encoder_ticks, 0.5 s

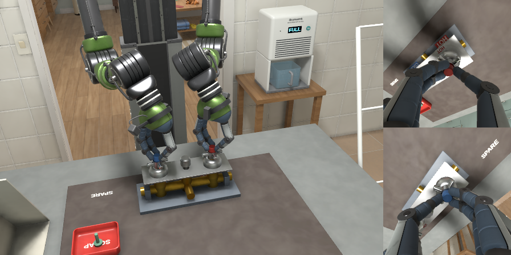R joints -13 16 98 18 -82 151, 576 -75 157, -5 -5 -100, -71 -70 7, 8, tips 0 -15 144, 12 11 145, -12 10 145. L joints -22 19 94 -33 -95 -121, 574 74 157, -4 -5 -100, 71 70 -7, 8, tips 0 18 144, 12 -4 144, -12 -9 145. Torso joints 791. Base. Camera 1346 -131 693, -84 17 -51, 22 98 -4
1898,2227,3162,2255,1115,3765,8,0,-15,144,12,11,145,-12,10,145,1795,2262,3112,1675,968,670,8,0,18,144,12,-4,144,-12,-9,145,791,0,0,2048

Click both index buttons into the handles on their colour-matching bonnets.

1899,2227,3144,2257,1128,3759,0,0,4,136,12,-5,139,-12,-7,138,1796,2262,3094,1677,980,678,0,0,0,137,12,8,138,-12,8,137,790,0,0,2048
